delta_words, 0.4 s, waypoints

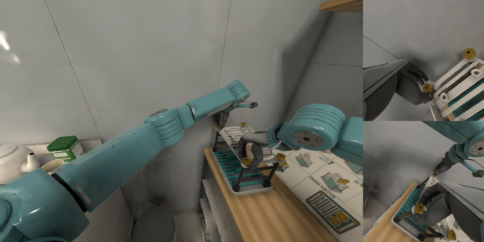R 225 317 297, 1 100 0, -12 0 99, 33, tips 15 23 124, 24 70 125, 6 71 126. L 191 318 527, 0 100 0, 17 0 -99, 32, tips 15 -23 125, 24 -70 125, 6 -70 125. Base. Head 34 29. Camera 507, 0 49 87, 100 0 0

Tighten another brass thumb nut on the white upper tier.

R left 1 down 1 ccw 7 open 1t500500500i500500500m500500500 L left 1 down 1 near 1 ccw 6 open 1t500500500i500500500m500500500 B500500500
